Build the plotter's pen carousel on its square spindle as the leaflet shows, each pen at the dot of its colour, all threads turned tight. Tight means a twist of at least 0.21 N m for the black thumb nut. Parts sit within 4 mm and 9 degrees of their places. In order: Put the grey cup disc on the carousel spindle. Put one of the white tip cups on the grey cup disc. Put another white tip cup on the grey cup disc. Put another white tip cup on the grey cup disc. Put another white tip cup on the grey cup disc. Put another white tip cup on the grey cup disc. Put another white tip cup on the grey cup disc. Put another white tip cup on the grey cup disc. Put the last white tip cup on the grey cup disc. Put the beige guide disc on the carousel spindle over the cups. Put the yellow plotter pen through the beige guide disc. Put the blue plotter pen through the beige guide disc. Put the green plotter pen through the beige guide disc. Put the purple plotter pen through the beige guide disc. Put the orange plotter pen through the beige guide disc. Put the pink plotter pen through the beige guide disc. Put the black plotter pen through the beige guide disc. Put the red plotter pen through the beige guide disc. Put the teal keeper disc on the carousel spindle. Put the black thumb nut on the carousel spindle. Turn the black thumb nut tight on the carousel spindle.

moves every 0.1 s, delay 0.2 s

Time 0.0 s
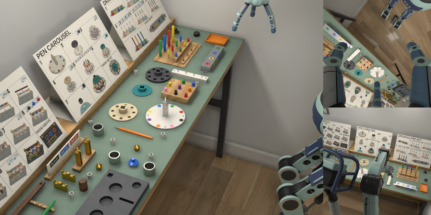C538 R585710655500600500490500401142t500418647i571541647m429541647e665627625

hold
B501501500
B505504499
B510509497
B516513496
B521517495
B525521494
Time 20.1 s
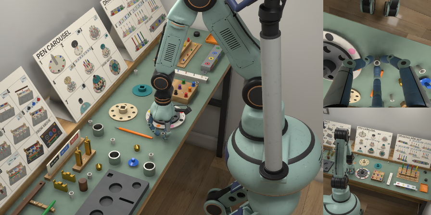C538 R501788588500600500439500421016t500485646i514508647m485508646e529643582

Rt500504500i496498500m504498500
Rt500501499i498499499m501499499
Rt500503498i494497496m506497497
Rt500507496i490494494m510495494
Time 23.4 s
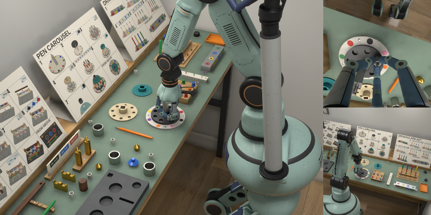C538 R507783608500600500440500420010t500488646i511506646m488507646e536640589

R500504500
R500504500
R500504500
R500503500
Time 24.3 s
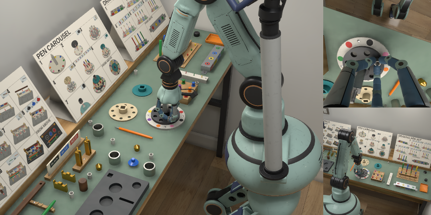C538 R507785608500600500440500420010t500488646i511506646m488507646e535642590

Rt500497500i503502500m497502500
Rt500495500i504502500m496502500
hold
Rt500497500m499501500
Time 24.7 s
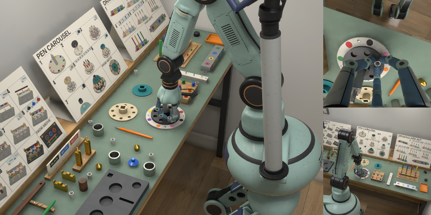C538 R507785608500600500440500420015t500486646i513508646m486508646e535642590

Rt500498500i501501500
R500499500t500498500i501501500
R500491500m499500501
R500482500
R501471500
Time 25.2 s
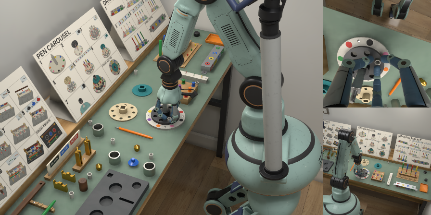C538 R507785608500600500440500420022t500481646i516509647m484509646e536641589

R500463499i499499499m502499499
R498457494t500500501i499500500m501500500
R495457487i500500501
R491466475i500500501
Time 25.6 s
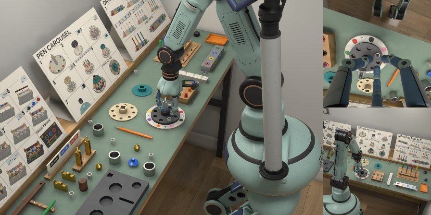C538 R507771607500600500440500420022t500481646i516509646m484509647e549633582

R486477463
R483487456500499500500
R483494453
R483499452
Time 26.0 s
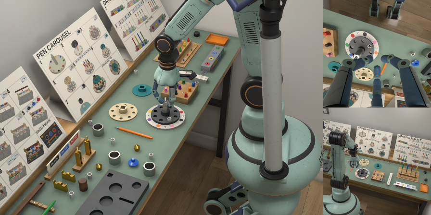C538 R502757595500600501440501420022t500481647i516509647m484509647e558630575

R482502452
R482508453
R484515455498499500500
R487527463
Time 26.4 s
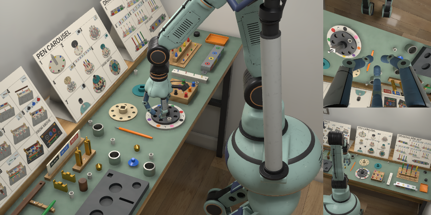C538 R496757577500600502440501420022t500481647i516509647m484509647e556630574

R490537474
R494541487
R498539496
R500531499
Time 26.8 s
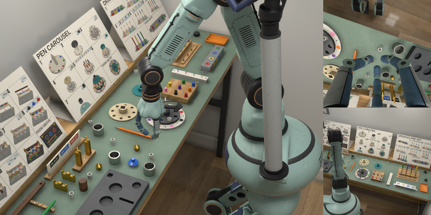C538 R490767561501600501441501419022t500481647i516509647m484509647e542635570

R501521500
R501511500
hold
R500501500
